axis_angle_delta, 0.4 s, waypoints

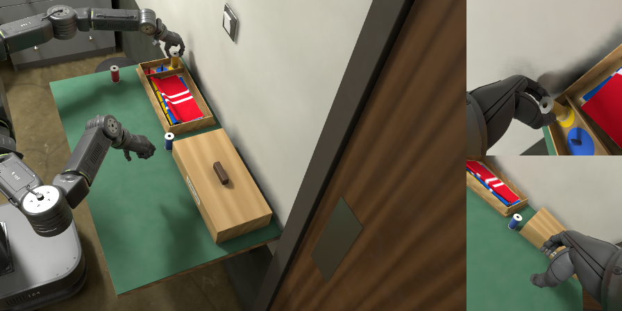R 457 -255 153, 0 0 -100, 100 0 0, 45, tips 13 11 104, 20 68 105, 5 68 106, -8 34 55, -18 33 50. L 757 244 83, 5 0 -100, -100 -1 -5, 24, tips 13 -20 104, 20 -57 105, 5 -56 106, -9 -36 47, -18 -35 43. Base. Camera 229 -1163 1335, 33 53 -78, 91 -41 11

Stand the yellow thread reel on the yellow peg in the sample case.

right gripper: 4.5; thumb: 0.0 -0.1 0.0; middle: 0.0 0.0 0.0; ring: 0.0 0.0 0.0; little: 0.0 0.0 -0.1
left position: 0.0 0.0 -1.1; gripper: 0.9; thumb: 0.1 -1.9 -0.5; index: -0.2 1.0 -0.2; middle: 0.0 0.9 -0.3; ring: 0.0 0.1 0.0; little: 0.0 0.0 0.0
base: 0.0 0.0 0.0
